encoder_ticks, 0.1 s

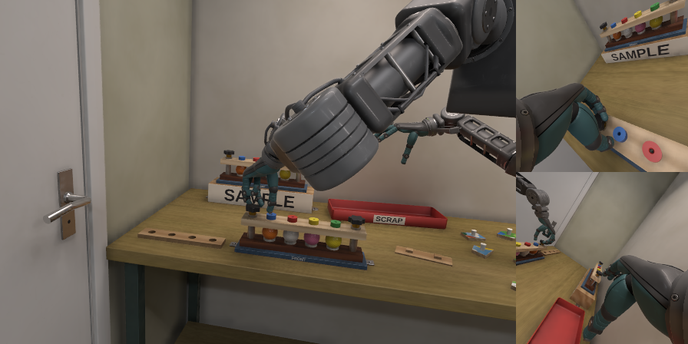R joints -29 2 30 139 72 -73 -54, 354 -264 1098, 38 32 -87, 67 55 49, 96, tips 15 -12 123, 21 106 124, 4 106 125, -13 107 122. L joints 0 58 -30 125 22 -62 50, 427 254 981, -3 -2 -100, -100 4 3, 39, tips 15 -15 124, 23 -56 121, 7 -83 125, -10 -40 66. Torso joints 527. Base. Camera -193 873 1263, 70 -68 -22, -68 -73 6
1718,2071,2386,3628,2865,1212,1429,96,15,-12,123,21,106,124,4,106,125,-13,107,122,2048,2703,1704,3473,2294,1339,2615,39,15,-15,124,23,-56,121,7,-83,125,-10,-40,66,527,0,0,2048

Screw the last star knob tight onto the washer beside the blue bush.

1714,2070,2387,3630,2867,1211,1428,96,15,-12,123,21,106,124,4,106,125,-13,107,122,2048,2645,1684,3492,2209,1246,2676,36,16,-15,124,15,-83,125,5,-51,113,-10,-40,66,527,0,0,2048
